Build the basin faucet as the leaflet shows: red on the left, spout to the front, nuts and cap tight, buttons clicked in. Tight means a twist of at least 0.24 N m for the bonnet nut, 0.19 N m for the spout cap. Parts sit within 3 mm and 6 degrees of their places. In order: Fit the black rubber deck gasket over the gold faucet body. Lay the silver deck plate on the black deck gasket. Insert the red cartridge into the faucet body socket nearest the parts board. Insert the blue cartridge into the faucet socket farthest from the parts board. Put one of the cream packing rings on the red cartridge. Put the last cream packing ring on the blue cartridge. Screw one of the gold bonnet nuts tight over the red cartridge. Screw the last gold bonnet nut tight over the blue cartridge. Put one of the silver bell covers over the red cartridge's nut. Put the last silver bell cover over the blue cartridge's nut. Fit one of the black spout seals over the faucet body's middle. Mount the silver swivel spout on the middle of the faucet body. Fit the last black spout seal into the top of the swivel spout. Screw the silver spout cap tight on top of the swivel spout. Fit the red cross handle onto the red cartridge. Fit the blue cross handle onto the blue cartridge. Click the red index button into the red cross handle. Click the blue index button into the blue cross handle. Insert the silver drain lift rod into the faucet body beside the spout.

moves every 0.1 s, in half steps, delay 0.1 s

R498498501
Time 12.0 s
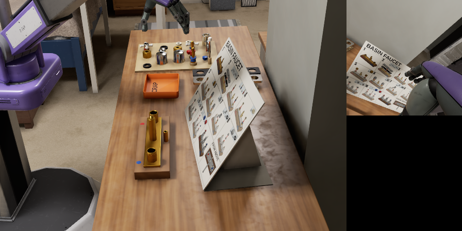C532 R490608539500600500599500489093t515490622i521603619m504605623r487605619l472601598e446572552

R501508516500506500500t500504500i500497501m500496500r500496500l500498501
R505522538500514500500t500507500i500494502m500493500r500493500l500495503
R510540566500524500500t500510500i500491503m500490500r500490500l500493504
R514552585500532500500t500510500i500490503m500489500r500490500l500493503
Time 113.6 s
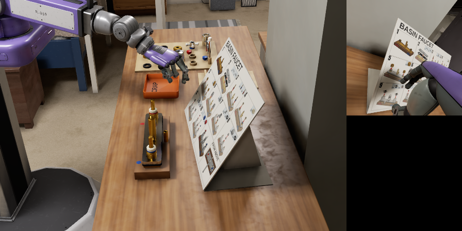C532 R496668580527596499586475456041t515520622i523578623m506575623r492531577l482532569e434624597

R533514615490450507500t500496501i501500500m500503501r500500501l500501502
R531514616490448507500t500497500m500502500
R529514618490448507500i500501500
R527512617491448507500
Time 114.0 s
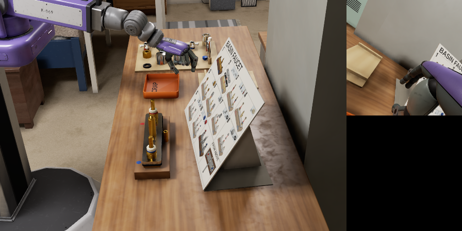C532 R503670603523597498597477490045t515518622i524578623m506578623r492531578l482533570e439625608

R525512618492448508500
R521512617494448508500
R519514619494448508500
R515514618494448508500
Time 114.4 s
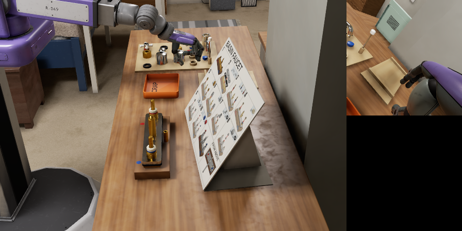C532 R507673627518598499595483526046t515517622i524578623m506578623r492531578l482533571e447625619

R509512620494446508500
R503512620494446508500
R498512619496446507500
R492514617496448509500
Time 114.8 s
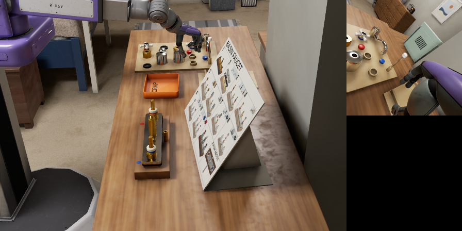C532 R509676651513599498580491559046t515517622i524578623m506578623r492531578l482533571e456625631

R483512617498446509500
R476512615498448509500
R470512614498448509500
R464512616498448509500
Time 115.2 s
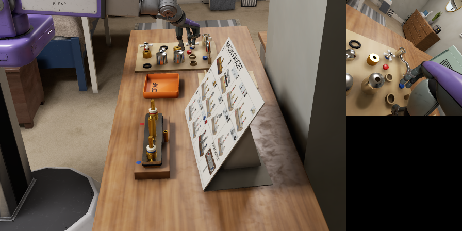C532 R505679675507600499554497584046t515517622i524578623m506578623r492531578l482533571e464626645

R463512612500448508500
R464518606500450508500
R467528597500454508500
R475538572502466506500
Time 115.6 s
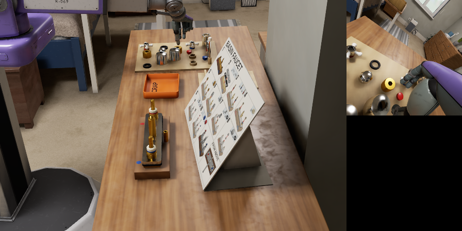C532 R498682697503600499522500598046t515517622i524578623m506578623r492531578l482533571e469628662

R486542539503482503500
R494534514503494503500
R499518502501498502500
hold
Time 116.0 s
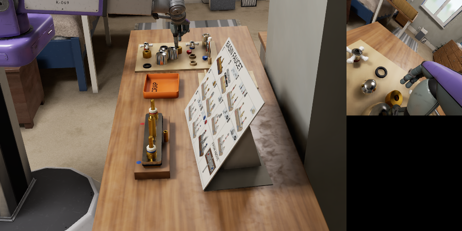C532 R495688705500600500510500600046t514517621i524578623m506578623r492531578l482533571e472634671

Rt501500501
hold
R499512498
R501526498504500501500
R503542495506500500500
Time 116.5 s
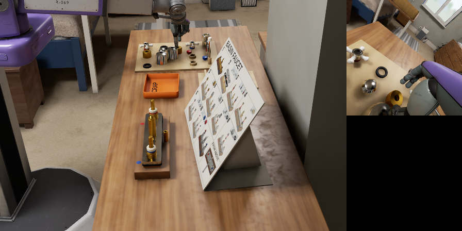C532 R495688705500600498509502600046t514517621i524578623m506578623r492531578l482533571e473634671

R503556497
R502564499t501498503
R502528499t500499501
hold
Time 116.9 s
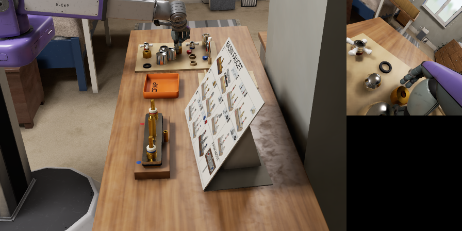C532 R496697705500600500509500600046t515517622i524578623m506578623r492531578l482533571e473641671

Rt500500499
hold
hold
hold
